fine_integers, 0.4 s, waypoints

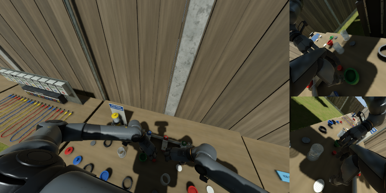R 333 -97 93, 1 0 -100, 2 100 0, 62, tips 16 7 123, 27 86 125, 6 86 124, -16 86 121. L 323 67 83, -2 0 -100, 35 94 -1, 37, tips 17 -20 123, 26 -73 125, 6 -74 124, -15 -74 121. Base. Camera 129 24 775, 70 21 -68, 29 -96 0
33281,-9732,9296,334,31268,76,6245,1635,693,12317,2709,8557,12466,560,8619,12408,-1612,8639,12129,32288,6673,8317,-5580,-30752,76,3732,1713,-1952,12338,2592,-7315,12466,560,-7355,12438,-1500,-7410,12135,0,0,0

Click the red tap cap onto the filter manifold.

30978,-15714,7830,124,31378,44,6265,1718,707,12319,2688,8580,12465,560,8639,12411,-1605,8662,12130,32207,1868,4729,-5848,-30701,73,3737,1718,-1964,12339,2575,-7247,12469,560,-7361,12434,-1546,-7412,12133,3,0,4
